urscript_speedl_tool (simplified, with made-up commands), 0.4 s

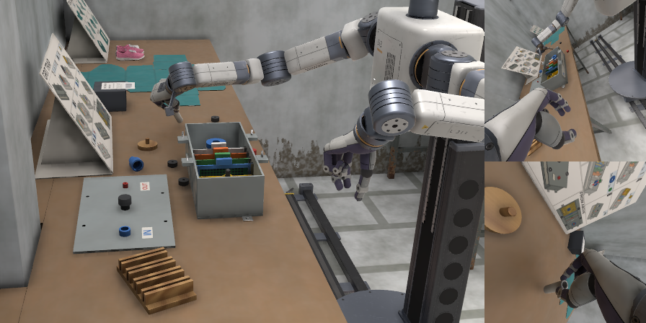R -209 674 1938, 25 71 66, -94 1 35, 6, tips 15 29 124, 16 56 126, 6 45 62, -10 43 56, -22 42 51. L 220 532 1100, -1 100 0, 43 0 -90, 35, tips 15 -22 125, 24 -71 125, 6 -72 126, -10 -40 66, -21 -39 59. Base. Camera 752, 1 40 92, 100 -3 0

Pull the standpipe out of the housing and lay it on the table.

right: speedl(in_tool([0.037, 0.001, 0.009, 0.00, 0.00, 0.00]), a=5)
right: rq_move(255)
right: set_thumb([-0.005, -0.024, 0.008])
right: set_index([-0.005, 0.025, 0.010])
right: set_middle([0.000, 0.000, 0.003])
right: set_ring([0.000, 0.000, 0.000])
right: set_little([0.000, 0.000, 0.000])
left: speedl(in_tool([0.000, 0.000, 0.000, 0.00, 0.00, 0.00]), a=5)
left: rq_move(163)
left: set_thumb([0.000, 0.000, 0.000])
left: set_index([0.000, 0.000, 0.000])
left: set_middle([0.000, 0.000, 0.000])
left: set_ring([0.000, 0.000, 0.000])
left: set_little([0.000, 0.000, 0.000])
set_base([0.000, 0.000, 0.000])
